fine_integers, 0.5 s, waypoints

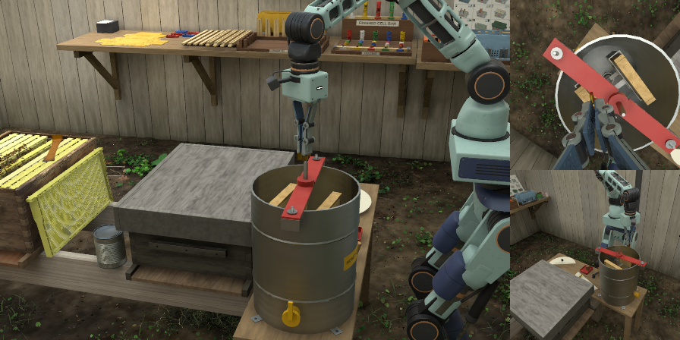R 459 322 492, -1 1 -100, 81 -59 -1, 3. Base. Camera 232 1605 1000, 24 -88 -40, -97 -25 -2
45854,32169,49192,-27911,-14179,138,286,0,0,0

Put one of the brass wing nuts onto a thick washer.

45841,42582,46079,-26868,-16063,50,0,4,-17,5
